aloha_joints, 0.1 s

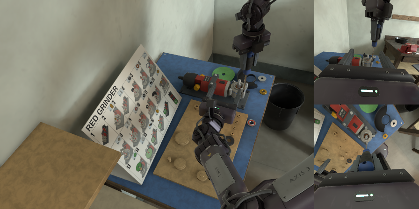R joints 118 45 -127 126 -64 8 29, 370 -174 220, -3 3 -100, -68 -74 0, 33. L joints 48 44 -94 94 4 40 -132, 412 -54 192, 0 -100 1, -100 0 0, 75. Torso joints 849. Base. Camera 269 607 898, 36 -55 -75, -90 -43 -12
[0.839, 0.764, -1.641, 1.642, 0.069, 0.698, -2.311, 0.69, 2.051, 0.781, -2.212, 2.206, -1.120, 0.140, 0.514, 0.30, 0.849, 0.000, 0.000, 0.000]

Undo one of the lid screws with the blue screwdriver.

[0.841, 0.764, -1.640, 1.644, 0.068, 0.697, -2.309, 0.69, 2.044, 0.768, -2.209, 2.198, -1.131, 0.139, 0.021, 0.00, 0.848, 0.000, 0.000, 0.000]
